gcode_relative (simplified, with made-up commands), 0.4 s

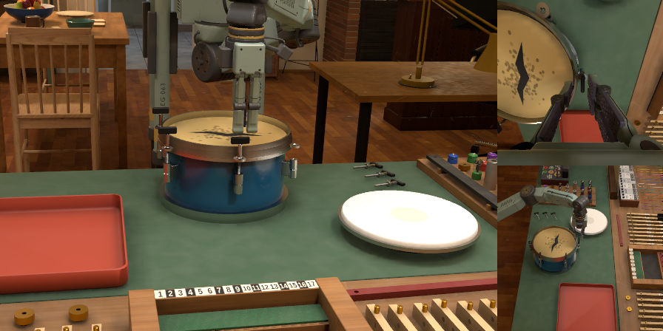R 830 -59 211, 0 0 -100, 100 0 0, 26. Base. Camera 2029 -320 554, -92 21 -33, 21 98 4

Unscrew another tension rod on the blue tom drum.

G91 G1 X3.1 Y-4.8 Z0.1 A0.0 B0.0 C-0.2 S26.3
